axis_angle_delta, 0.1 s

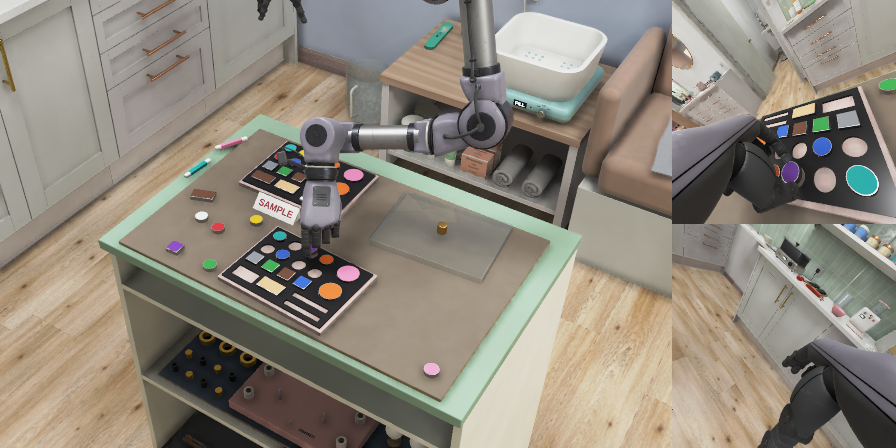R 544 -327 104, 0 0 -100, 100 0 0, 96, tips 15 -12 123, 26 105 124, 5 106 125, -16 106 122, -40 102 103. L 254 491 46, 0 0 -100, 18 -98 0, 12, tips 15 -28 124, 22 -66 126, 5 -45 64, -12 -42 57, -28 -39 52. Base. Camera -82 1749 1222, 17 -74 -65, -97 -23 0

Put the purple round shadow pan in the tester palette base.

left position: -0.1 -0.1 -0.3; rotation: -0.97 -0.23 0.00 0.5; gripper: 0.0; thumb: 0.1 -0.7 -0.2; index: 0.0 0.7 -0.2; middle: 0.0 0.0 0.0; ring: 0.0 0.1 0.1; little: 0.0 0.1 0.1
base: 0.0 0.0 0.0
